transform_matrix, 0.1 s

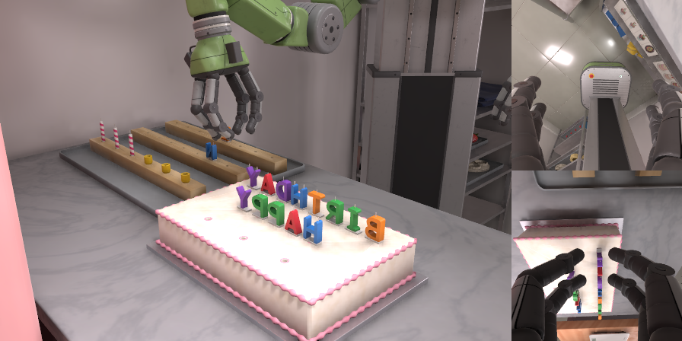R 468 -455 163, 16 18 -97, -70 72 2, 28, tips 18 -22 146, 18 22 147, -18 22 147, -18 -22 147. L 378 87 159, 0 0 -100, 0 -100 0, 126, tips 18 74 147, 18 -74 147, -18 -74 147, -18 74 147. Base. Camera 1308 -376 414, -93 -5 -36, -4 100 -1
right matrix: -0.699 -0.697 0.160 0.468 -0.673 0.717 0.184 -0.455 -0.242 0.021 -0.970 0.163; gripper: 0.028; thumb: 0.018 -0.022 0.146; index: 0.018 0.022 0.147; middle: -0.018 0.022 0.147; ring: -0.018 -0.022 0.147
left matrix: 1.000 0.000 -0.001 0.378 0.000 -1.000 0.000 0.087 -0.001 0.000 -1.000 0.159; gripper: 0.126; thumb: 0.018 0.074 0.147; index: 0.018 -0.074 0.147; middle: -0.018 -0.074 0.147; ring: -0.018 0.074 0.147
base: 0.000 0.000 0.000

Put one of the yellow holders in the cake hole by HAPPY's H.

right matrix: -0.689 -0.698 0.197 0.438 -0.666 0.716 0.208 -0.493 -0.287 0.012 -0.958 0.176
left matrix: 1.000 -0.001 0.000 0.378 -0.001 -1.000 0.001 0.086 0.000 -0.001 -1.000 0.159
